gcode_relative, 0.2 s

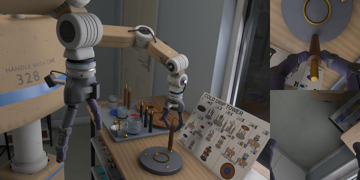R 366 -183 398, 0 0 -100, 0 100 0, 126, tips 0 -74 146, 0 74 147. L 433 443 149, 0 0 -100, -98 18 0, 14, tips 0 15 145, 0 -16 145. Base. Camera 651 -599 687, -35 88 -33, 92 38 5

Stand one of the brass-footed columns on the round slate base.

T2 G91 G1 X2.3 Y-0.1 Z3.4 A0.0 B0.0 C0.0 S0.1
